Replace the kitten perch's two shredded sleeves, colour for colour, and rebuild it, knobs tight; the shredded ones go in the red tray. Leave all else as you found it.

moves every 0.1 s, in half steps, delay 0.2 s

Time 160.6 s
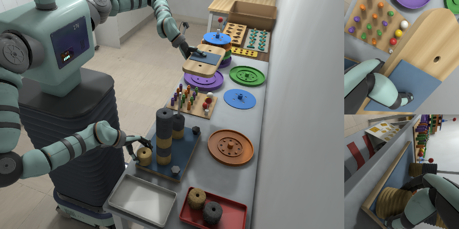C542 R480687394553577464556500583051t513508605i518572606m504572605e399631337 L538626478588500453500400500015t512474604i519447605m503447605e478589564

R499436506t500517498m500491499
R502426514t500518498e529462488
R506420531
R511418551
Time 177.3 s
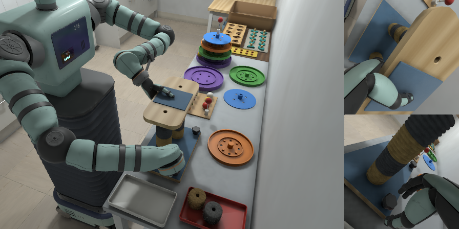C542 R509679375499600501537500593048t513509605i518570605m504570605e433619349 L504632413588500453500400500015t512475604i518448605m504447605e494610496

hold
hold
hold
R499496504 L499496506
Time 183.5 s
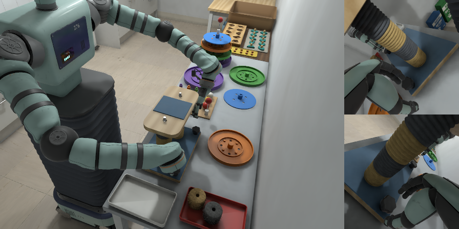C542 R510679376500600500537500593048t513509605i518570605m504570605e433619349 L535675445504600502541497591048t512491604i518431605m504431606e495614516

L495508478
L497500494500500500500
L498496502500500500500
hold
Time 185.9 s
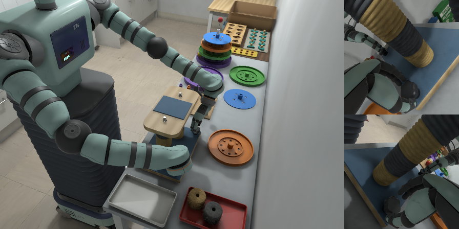C542 R510685379500600500513500599040t513514604i518566605m504567605e440620358 L534687434500600500550500586036t513485604i518437605m504436605e487618484

R496500503t500504500i500495500m500495500 Lt501484496i500510497m500505498
Rt500504500i500496500m500495500 Lt503467488i499521493m500510496
Rt501511498i500493499m500497499 Lt506456478i499529488m500514494
Rt502529490i499483495m500492497
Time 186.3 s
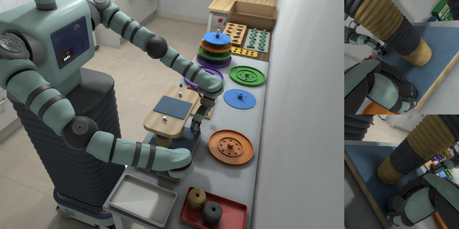C542 R510688379500600501510499600032t513516605i518561605m504562605e442622361 L534688434500600500550500586030t513483604i518440605m504440605e487617482

Rt505542479i499473489m500487494 Lt506457478i499530488m501517494
Rm500486495 Lt505460480i499528488m501516494
Rt505539481i498472489m501484495 Lt504464484i499525491m501514495
Rt504536484i497474490m501484495 Lt503471489i499520494m500511497
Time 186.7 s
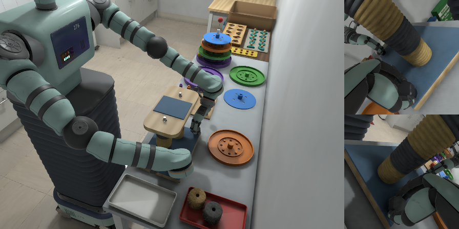C542 R510688379500600500510500600028t513520604i519560605m503561605e442622361 L534688434500600500550500586028t513481604i518441605m503440605e487617482

Rt503531487i495478492m500487496 Lt502478493i499515496m500508498
Rt505524492i493484495m500490497 Lt501486497i498509498m500505499
R494496501t506517496i496488497m501493498 Lt501490498i498507498m501504499
Rt505512498i498491498m501494499 Lt501493499i499505499
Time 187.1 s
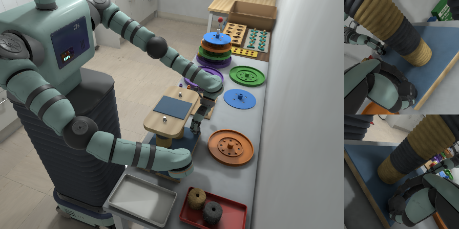C542 R510688379500600500510500600027t510520604i521559605m503561605e442622361 L534688434500600500550500586028t513481604i519441605m503439605e487617482

Rt503510498i498493498m501496499 Lt501493499i500504499m500503499
Rt502508499i498495499 Lt502487497i500508498m500505498
Rt501509498 Lt502476493i499514496m500508497
R496484499t501516497i499491498m501495499 L497484506t504464486i499522492m500512496e504508514
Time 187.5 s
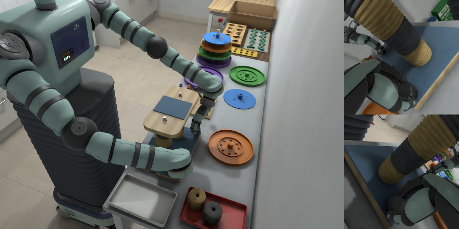C542 R510688379500600500510500600030t514518605i518559605m503560605e441622361 L534688434500600500550500586031t512483604i518440605m504440605e487617482

R493464491t501524493i499485496m501493498 L502462512t505460481i499526490m501514495e508522543
R486450472t502530490i500481494m501490497 L509448533t505461482m501514495e511528565
R476444445t502528490 L516444560t504463484i497525491e516516571
R471436433500502500500t502527491m500490497 L520434572498496500500t504467487i494520493m499513496
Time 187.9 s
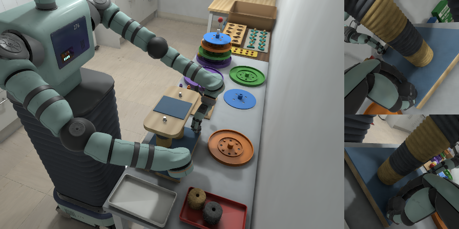C542 R509685378500600500510500600029t514518605i517560605m504560605e440620358 L535684435500600500550499586028t513481604i520441605m503440605e488620487

R471424439500504500500t501525492i498483495m500491497 L515422567498488502500t505473491i494515495m499510497
R476412459500506500500t501523493i498485496 L509410549498480502500t505481495i497511497m500507498
R479402483500510502500t501519495i499487497m500493498e474450459 L498400529500470500500t504486497i498508498m501506499
R482398498500514502500t500516496i499489497m501494498e475446463 L488396514500464500500t503490498i499506499m501504499
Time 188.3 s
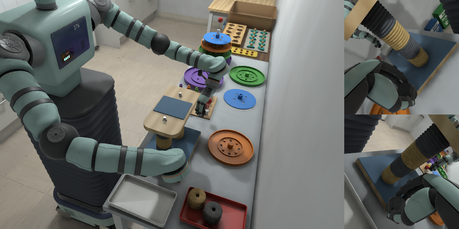C542 R504669363501600500512500599028t514519605i518560605m503560605e431612344 L539668450500600500545500589028t512482604i519442605m503440605e491623509

R485396506500516500500t500514497i499491498m501495499 L483396506498462502500t501492498i499505499
R487396512502516500500t500512497i499492498 L482394504498460502500t501491498
R487396512502514502500t500514497i500491498 L482394502498460502500t500486497i499509498m500505499
R487406526500516502500t500516496i500490498m500494498 L472406490498456502500t501477494i499514496m500507498
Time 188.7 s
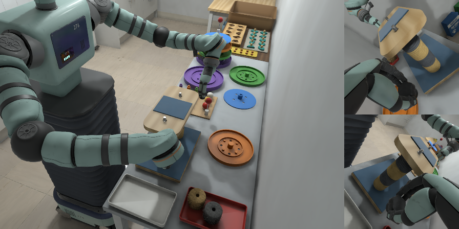C542 R501649363501600499521501598029t514518605i517560605m504561605e426603337 L538649452501600500523500597030t514483604i518441606m504440605e491621520

R489420552500520500500t501520494i499487496m500493497 L457424470500448502500t502467488i499521493m500511496
R493444578502522500500t501521494i499486496m500492497 L443448451500444502500e506484501
R497474593502522500500 L431474437498442500500t502469489m501512496e506494483
R497492597500522500500t502526491i499484495m501491497 L430490431498444500500t502472490i499519494m501511496e508494469
